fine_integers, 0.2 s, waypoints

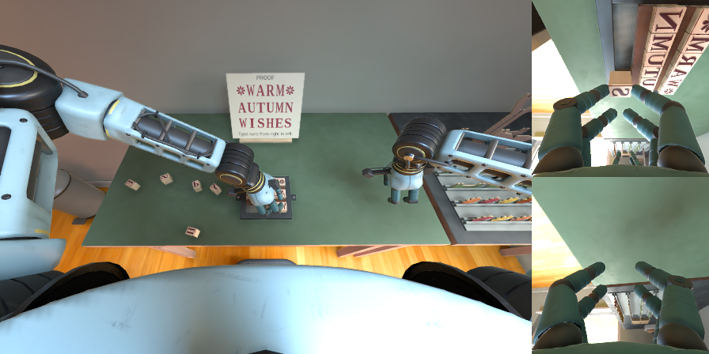R 342 -382 118, -4 -39 -92, 99 -12 1, 39, tips 18 -27 131, 19 27 131, -19 28 131, -19 -27 131. L 318 -27 87, 0 -40 -92, 100 0 0, 25, tips 18 21 131, 19 -21 131, -19 -12 129, -19 12 128. Base. Head 0 60. Camera 119 -1 587, 50 0 -87, 0 -100 0
34187,-38161,11836,21293,18827,-4234,3863,1837,-2740,13078,1857,2742,13131,-1857,2765,13131,-1857,-2740,13083,31835,-2745,8731,19962,19973,-4080,2533,1841,2059,13107,1857,-2094,13090,-1857,-1202,12854,-1857,1161,12835,0,0,0,-9,10498

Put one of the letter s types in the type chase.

34202,-38197,11815,21295,18824,-4227,3936,1837,-2746,13074,1857,2826,13127,-1857,2740,13141,-1857,-2718,13069,32133,-2539,7292,19941,20003,-4081,1079,1841,1482,12925,1857,-1157,12826,-1857,-1249,12853,-1857,1156,12839,4,-1,-1,10,10492
